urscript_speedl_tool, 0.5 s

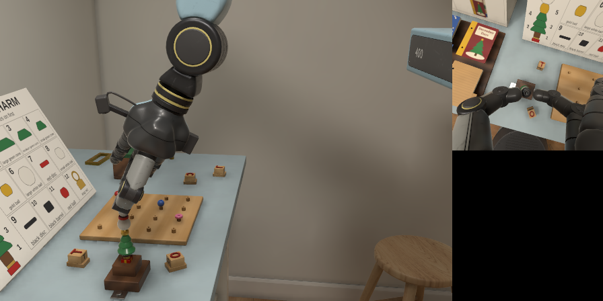R -171 309 685, -47 88 -2, -11 -4 99, 19, tips 0 -22 158, 30 125 157, 0 20 160, -30 120 162. Base. Camera 1261, 0 31 95, 100 0 0

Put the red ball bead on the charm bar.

speedl(in_tool([0.008, 0.001, -0.016, 0.00, 0.00, 0.00]), a=5)
rq_move(225)
set_thumb([0.000, 0.000, 0.000])
set_index([0.000, 0.000, 0.000])
set_middle([0.000, 0.000, 0.000])
set_ring([0.000, 0.003, -0.001])
set_base([0.000, 0.000, 0.000])
